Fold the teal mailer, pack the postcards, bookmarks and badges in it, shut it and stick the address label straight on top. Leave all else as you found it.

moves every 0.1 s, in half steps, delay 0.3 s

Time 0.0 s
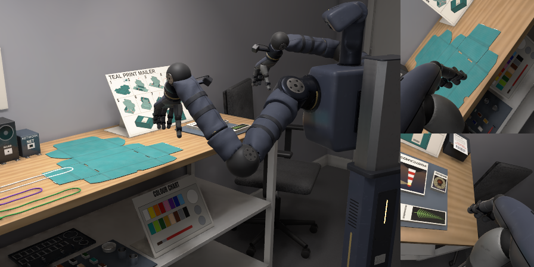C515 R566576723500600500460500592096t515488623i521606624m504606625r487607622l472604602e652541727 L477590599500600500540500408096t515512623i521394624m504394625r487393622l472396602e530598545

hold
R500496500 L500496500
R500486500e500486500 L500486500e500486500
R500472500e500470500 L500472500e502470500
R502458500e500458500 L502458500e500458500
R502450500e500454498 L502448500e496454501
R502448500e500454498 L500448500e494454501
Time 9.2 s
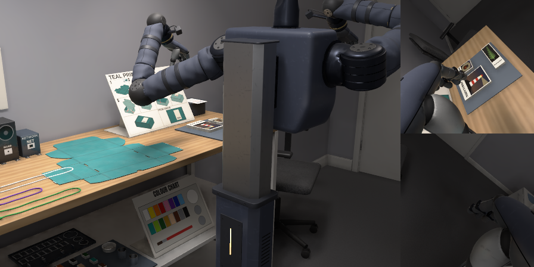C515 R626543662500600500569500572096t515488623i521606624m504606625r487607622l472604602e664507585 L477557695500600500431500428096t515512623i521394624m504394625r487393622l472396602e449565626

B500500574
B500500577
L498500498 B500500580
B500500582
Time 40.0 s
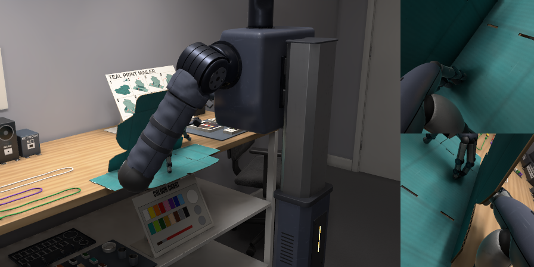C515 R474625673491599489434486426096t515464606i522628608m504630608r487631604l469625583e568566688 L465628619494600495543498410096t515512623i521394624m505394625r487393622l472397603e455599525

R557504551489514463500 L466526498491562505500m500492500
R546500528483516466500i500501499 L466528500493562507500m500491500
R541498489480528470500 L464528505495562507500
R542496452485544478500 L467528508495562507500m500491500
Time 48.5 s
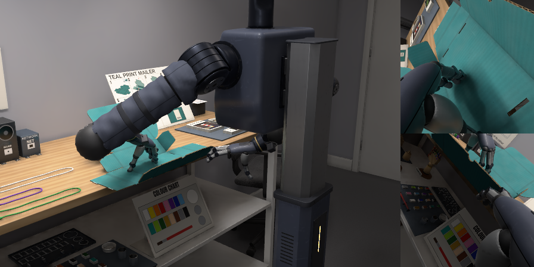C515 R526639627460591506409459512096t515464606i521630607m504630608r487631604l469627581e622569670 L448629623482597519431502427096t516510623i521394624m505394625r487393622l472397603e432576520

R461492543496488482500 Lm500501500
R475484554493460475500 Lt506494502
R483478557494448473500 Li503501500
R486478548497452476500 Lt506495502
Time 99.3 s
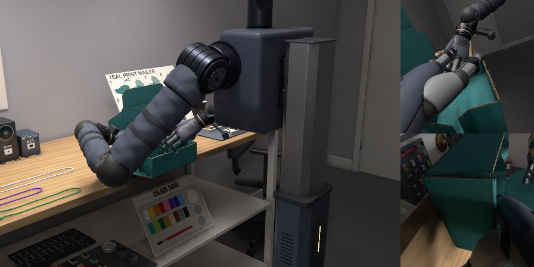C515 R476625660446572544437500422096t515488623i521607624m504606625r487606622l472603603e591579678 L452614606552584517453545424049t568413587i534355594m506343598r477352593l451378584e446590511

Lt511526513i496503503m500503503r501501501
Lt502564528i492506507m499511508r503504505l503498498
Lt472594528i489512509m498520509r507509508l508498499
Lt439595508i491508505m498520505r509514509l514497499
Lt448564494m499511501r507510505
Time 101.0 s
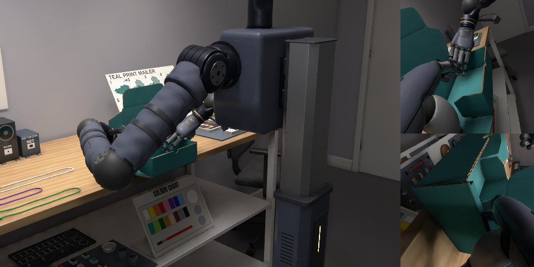C515 R477624658458584535437500422096t515488623i521606624m504606625r487606622l472603603e587575682 L451610589536589529468541415096t515524616i521385619m504384619r487384616l472388596e452579482

R503498494488500483500 L527518446504478503500t500494502i500506502m500505501e555452442
R505500491485500480500 L530536452512472498500t500503498i500501500m500501500e603508452
R505498491480502474500 L531564462525460491500t500495501i500502500m500501500e657562469
R509500491478502471500 L531582476531454488500t500482504i500507502m500504501e685590498
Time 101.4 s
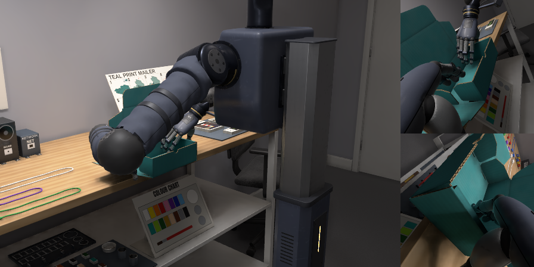C515 R479624657469592525437500422096t515488623i521606624m504606625r487606622l472603603e583573684 L454611576522590537483541410096t515518620i521389622m504389623r487389619l472391599e461563463

R507498493478500471500 L531586488531454490500t500499501i500498500m500499500e679588527
R505506493485500478500 L525588509531454492500t500496501i500501500m500501500e670590562
R502516498 L518592532530452496500t500510498i500495499m500496500e665594601
R500522500498500498500 L514592549528450498500i500497499m500498500e653590635
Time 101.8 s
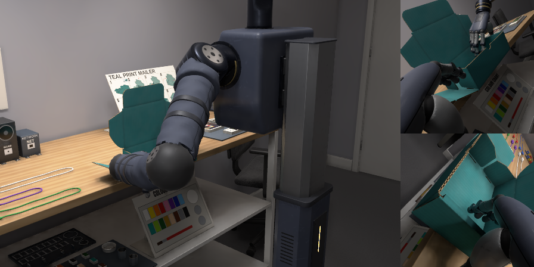C515 R481624654486598513436501423096t515488623i521606624m504606625r487606622l472603603e577573685 L460622568513582556509555417096t515511622i521394623m504392623r487389619l472392599e490572457

R500524502 L515594554528448498500e634576660
R500526500 L514574545522460499500e593550637
R500528500 L507536525510480501500e542520573
R502530500 L501510506e510504517
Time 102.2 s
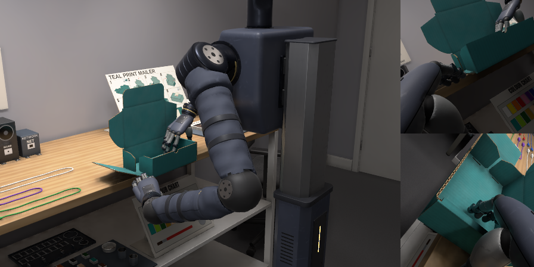C515 R481627653496600506437502423096t515488623i521606624m504606625r487606622l472603603e574573684 L463641574493567574538570440096t515514622i521391622m504390624r487389619l472392599e525591477

Rm500501502 Le500500498
hold
Ri499500500m500502503
hold
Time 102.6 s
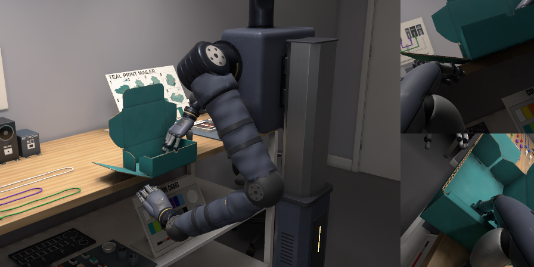C515 R481629653493600504437498423096t515488623i521606624m504606623r487606622l472603603e575575684 L465650580479559578548576456096t515516621i521390622m504390623r487389619l472392599e537597495

hold
Rm499503503
L492500501
Ri501500500
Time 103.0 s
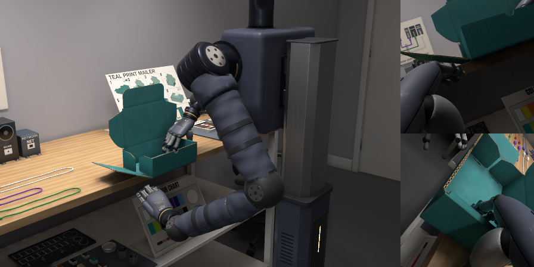C515 R481629653491600503437497423096t515488623i521606624m504605624r487606622l472603603e575575684 L465650580479559578547576455096t515516621i521390622m504390623r487389619l472392599e537597495

hold
Rm499504501 L496502501
hold
Rm499505501 Lt500497502i500504503m500505502r500504502l500504503
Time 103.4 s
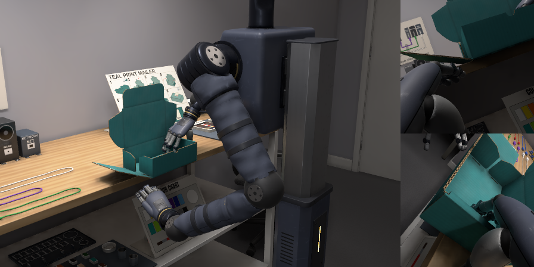C515 R481629653491600503437496423096t515488623i521606624m504605626r487606622l472603603e576575684 L465650580479559578547576455096t515516621i521390622m504390623r487389619l472392599e537597495

L493506505502496500500t500488504i500512504m500512502r500512502l500509506
L484508514502494500500t500488503m500512501r500512502l500510506
Rm499506500 L462504533t500490501i500508501m500512500r500511501l501508504
L444500548t500496500i500511500m500512500r500513500l501509504
L451498541t499500500i500511500m500512500r500512500l501509503e459524511
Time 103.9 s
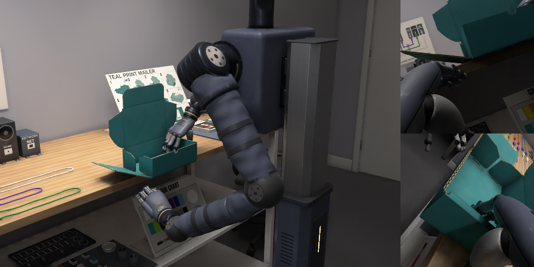C515 R481629653491600503437496423096t515488623i521605625m504605626r487606622l472603603e576575684 L464650581478558578548576457096t515509624i521398625m504398625r488397621l472398603e537598495

L469498522t500494500i500512500m500511500r500512500l500508503
Rm499506501 L483484506496502501500t500488500i500505500m500505500r500505500l500507501
L484468498494506501500i500505500m500503500r500503500
L479460491484520502500t500497500m500502500r500501500l500503500
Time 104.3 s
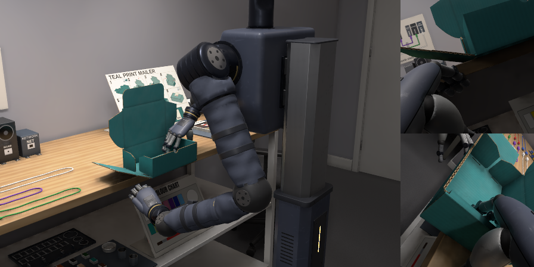C515 R481629653491600503437496423096t515488623i521605625m504606625r487606622l472603603e576575684 L456650588477558578548576457078t515503624i521410625m504411625r488411622l473408608e531603500

Rm499506501 L474458487474534501500t501484499i500512499m500506499
L470452488468546502500t500497500i500501500m500501500e325450378
L468448490468552502500t500499500m500499500e301432401
L463436493471558508500i500493500e300418436
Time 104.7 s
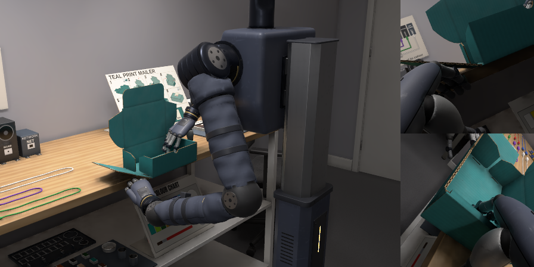C515 R482629654491600503437496423096t515488623i521605625m504607625r487606622l472603603e576575684 L452644588484564575542573446060t515492624i521418625m504418625r488417622l473415609e523602492

L459422497476564513500t500502500i500496500e315414472
L463414507486568514500i500497500e350434508
Rm498507500 L472414518496570513500e386466539
L484430532507570509500e414504566
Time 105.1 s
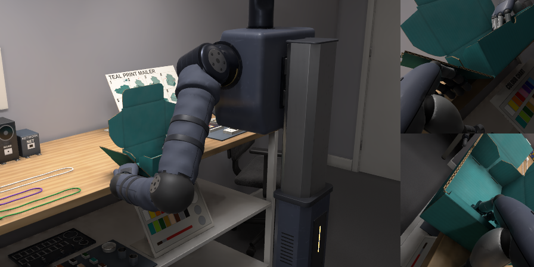C515 R481629653491600503437497423096t515488623i521605625m504605626r487606622l472603603e576575684 L447632585507580560512559420056t515489624i521418625m504418625r488417622l473415609e484589471

Rm498507500 L494450543515568506500
L507464552516556500500m500499500
L517468554513540494500i500501500
Rm499508500 L521476552513522488500m500498501
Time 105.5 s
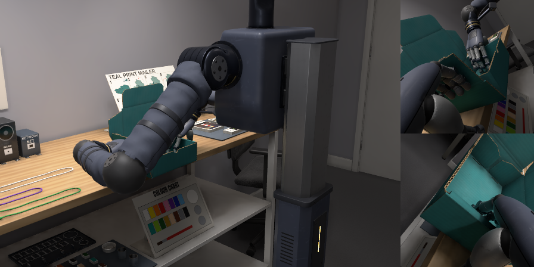C515 R481629653491600503437497423096t515488623i521605625m504606625r487606622l472603603e576575684 L443615589527582551466558426056t515489624i521416625m504419625r488417622l473415609e458580478

L514482547516508486500i500501500
L506494544
L502506544i500497500
L500512544491498507500
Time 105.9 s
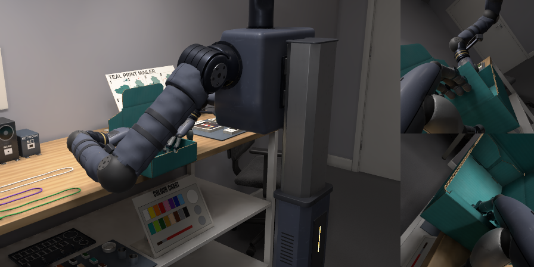C515 R481629653491600503437497422096t515488623i521605625m504606625r487606622l472603603e576575684 L448609600544574550452567443055t515489624i521420625m504418625r488417622l473415609e451588495

Rm498508500 L497514541478498517500i500497500
L493514537469500524500i500498500
L492516533464500531500i500500501
L492518529467496543500i500501500m499500500
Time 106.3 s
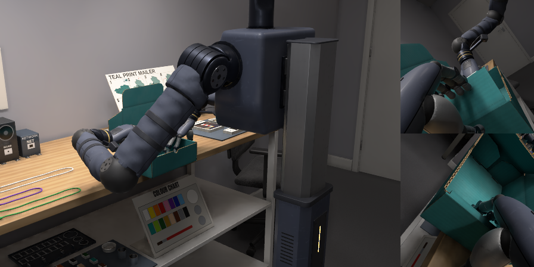C515 R481629653491600503437497423096t515488623i521605625m504606625r487606622l472603603e576575684 L449609608543575550451566443056t515489624i521418625m504418626r488417622l473415609e450591503

L491518523477494553500
L490520517485494556500
L489520511491494556500
L487520508495492553500
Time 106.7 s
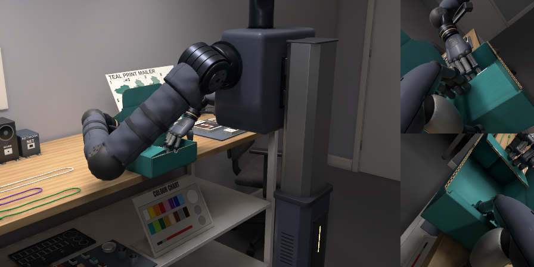C515 R482629653491600503437497423096t515488623i521605625m504606625r487606622l472603603e576575684 L448613614520593530438535430057t515489624i521418626m504417626r488417622l473415609e442585509

L487518506497488553500
Rm499507501 L486516504501486550500m501500500
Ri499502499 L486516502504488548500
Rm500506501 L488512500504492534500i500503500
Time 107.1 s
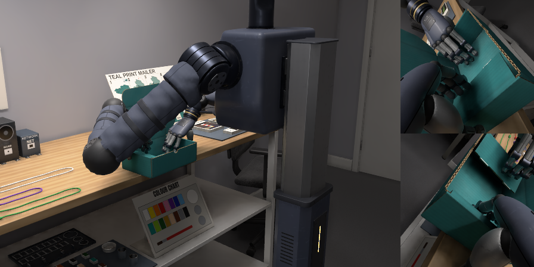C515 R482629653491600503437497423096t515488623i521605625m503607625r487606622l472603603e576575684 L445616616480595524434505425057t515489624i521417625m503417626r488417622l473415609e439582511

hold
Ri500502499m501499501 L492504501
Rt501501500m501496501
Ri501502499m501494501
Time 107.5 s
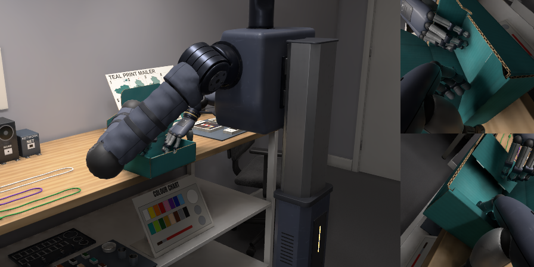C515 R481629653491600503437497423096t515487623i521605624m502614625r487606622l472603603e576575684 L443618616452585524441489420057t515489624i521417625m504417626r488417622l473415609e441584510

Rm502493502 Lt500497500i500504500m500503500r500502500l500502500
Ri501503499m502491503 L488510500503502506500t500495500i500506500m500505500r500505500l500504500
Rm502490503 L482518500510506513500m500505500r500505500l500504500
Rt500502501m502488503 L482526500515506518500t500496500i500501500m500505500r500505500l500504500
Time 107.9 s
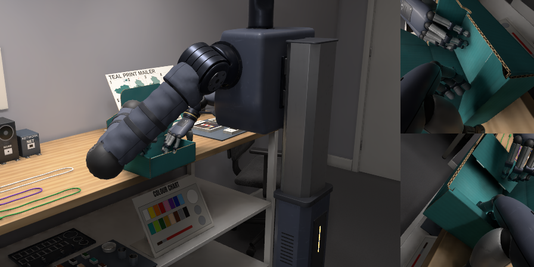C515 R481629653492600503437497423096t515487622i521604625m503614624r487606622l472603603e575575684 L442618616452584524441489420057t515489624i521417625m504417626r488417622l473415609e441585510

Rm502487503 L484526502516502518500t500496500i500499500m500505500r500505500l500504500
Ri501503499m502485503 L488526504512500515500t500496500i500498500m500505500r500505500l500504500
Rm502484503 L492524503508500511500t500496500m500505500r500505500l500504500
Rt501502500m503483503 L494522501505500505500t500496500m500500499r500505500l500504500
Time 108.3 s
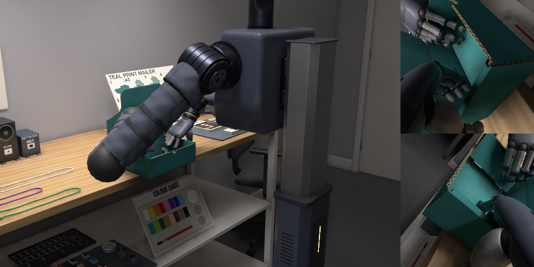C515 R481629653492600503437497423096t515487623i521605624m503614624r487606622l472603603e575575684 L440621616445577532439490421047t515484624i521419625m504424626r488423622l473421609e442585506

Rt501503500m503482503 L494518499t500496500m500499500r500505500l500504500
Rm503481503 L494512499t500496500m500499500r500505500l500504500
Rt500503501m502481504 L496506501t500496500r500505500l500505500
Rt500503501i499500500m502480504 L496502499500502500500t499496500r500505500l500505500
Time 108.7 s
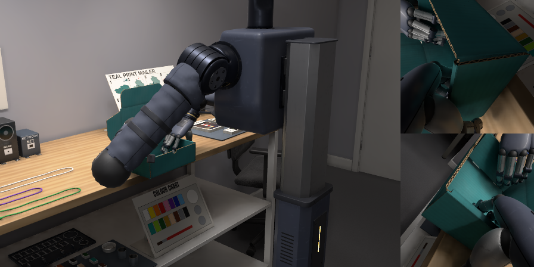C515 R481629653492600503437497423096t515487623i522607624m503612624r487606622l472603603e575575683 L438624617441572536440491421042t515479624i521418625m504427626r488428622l472425609e446587503

Rt500504501i499499500m502479504 L496502497t499496500r500500499l500505500
Rm503478503 L494502497502504498500t500496500r500500499l500505500
Rm503477503 L494500497505506495500t500496500l500505500
Rt500502500i500499500m503476503 L494500497505508493500t500496500r500501500l500506500
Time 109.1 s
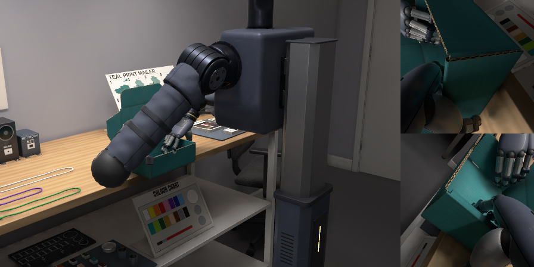C515 R480629653492600503437497423096t515489623i521608623m503611624r487606622l472603603e575575683 L437626616441572537439491421038t515474624i521418625m504424626r487433622l472432609e446587502

Ri500499501 L496498497507508493500t500496500m500501499r500501500l500506500
Rm502475503 L496498499509510491500t500497500r500501500l500506500
Rm502474503 L496498499509512491500t500496500l500503500
Rm502474503 L496498499509514491500t500496500m500501500l501500499
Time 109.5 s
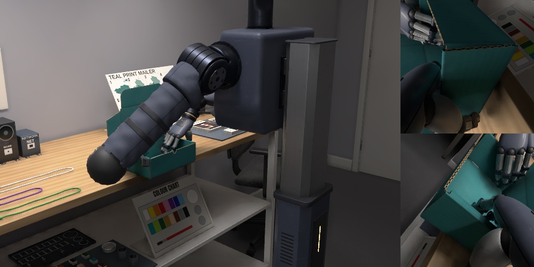C515 R480629652492600503436497423096t515491623i521606624m504611624r487606622l472603603e575575683 L437626615445572542435495424034t515469624i521417625m504424626r487431622l472439609e444584500

Rt501502501m502474503 L494496497511514491500t500496500l501500499
Rt501501500 L494494497509508493500t500496500
L496494499505504495500t500496500m500501500
Rt500501500 L500496502500500500500t500496500l500501500
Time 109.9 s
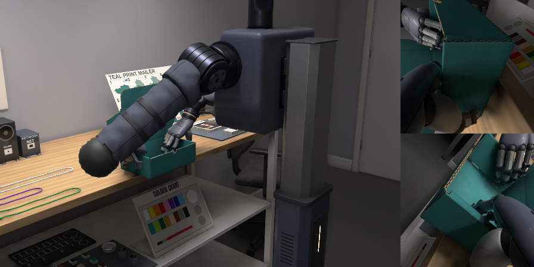C515 R480629652491600503437497423096t515491623i521606624m504608625r487606622l472603603e575575683 L437625615454573551429505430030t515465625i521417625m504423625r487431622l472440609e440578497

Rt500498500 L501496504494494503500t500496498i500503500m500502499r500496499l500485500
Rt499497500 L501496504493490505500t502479491i500513499m500508498
Rt499496500 L501498504493490507500t504465480i499522496m500512496
L501498506495492505500t505462476i499524495m500513496r501501500
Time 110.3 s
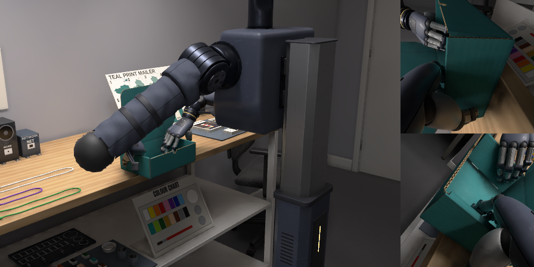C515 R480629652491600503437496423096t516492623i521606624m504606625r487606622l472603603e575575683 L437624615457572555427508432028t515462625i521417625m504423626r487430622l472439609e438574496

Rt500499500m501481502 Lt505466478m501512497r501505499
Rm501483502 Lt504470482i500520496l500502500
Rm501485502 Lt504467479i500522495m501513496r500505499
Rm500487503 L498500502r500502500l500503500
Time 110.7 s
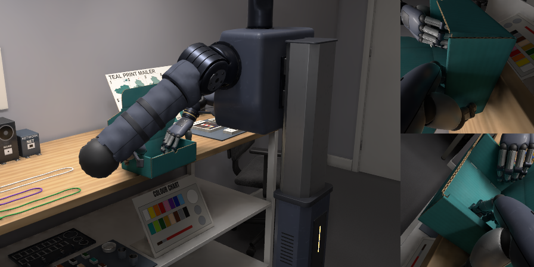C515 R480629652491600503437496423096t515488623i521606624m505601625r487606622l472603603e575575683 L437624615451573548432502427016t516455622i520422625m504426624r488428621l472425609e441578497

Rm500488503 L498500500506506497500m500513496r500501500
Rm500489503 L498500500511514491500t503466479r500499500l501500500
Rm500490503 L498498502e479466497
Rm500491503 L501496504498498500500m500512497r500505499l500501500e494492503
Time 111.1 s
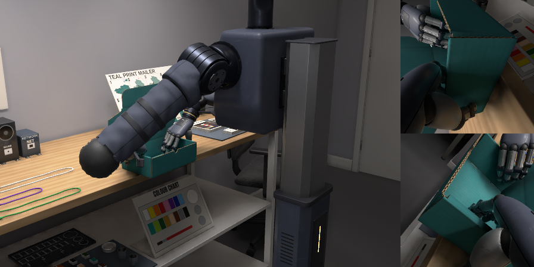C515 R480629652491600503437496423096t515488623i521606624m505600625r487606622l472603603e575575683 L437624615451573548432502427015t517455622i521423625m505427624r488430621l472427609e441578497

Rm500493502 L507496507493492505500t503468480m500511497r500504500e509518505
Rm500495502 L507496507493488507500e515528506
Rm500496502 L505496507495490505500m500510497r500504500l500502500e513522506
Rm500496502 Lt503468480i499513497l500502500
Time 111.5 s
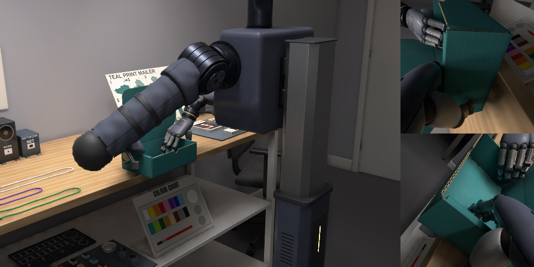C515 R480629652491600503437496422096t515488623i521606624m505600626r487606622l472603603e575575683 L436624614454573551429505430004t517450621i521432623m504432623r488432620l473427609e438573497

Rm500497502 Li499514497m501511497r500505499l500502500
Rm499498502 Ll500503500
Rm499499502 Lt503467479i500514496m500512497r501505498
Rm499500502
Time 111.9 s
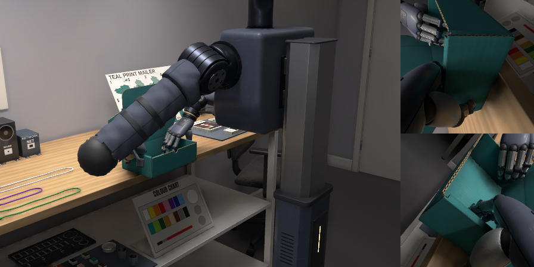C515 R481629653491600503437496422096t515488623i521606624m505601626r487606622l472603603e575575684 L436624614449573547432500426004t516451622i520432624m504432624r487432621l473430609e440577498

Rm500501502 Lm500511496l500499500
Rm500501502
Rm500502502
R504528503m499502502 L501508506502502498500
Rm499503502 L499520506506504497500l500501500
Rm499504502 L499526506504502497500
L501530506498498498500
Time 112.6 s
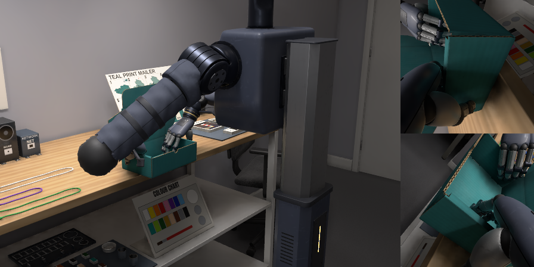C515 R481629653491600503437497422096t515488623i521606624m504603626r487606622l472603603e575575684 L436624614450573547432500427003t516451622i521433624m504433624r488433621l473431609e440577498

Rm500505501 L501534506t506464476i500515496m501510497r500504499
Rm501505501 L499538506494498501500
Rm501506500 L499542506494498501500
L499544506
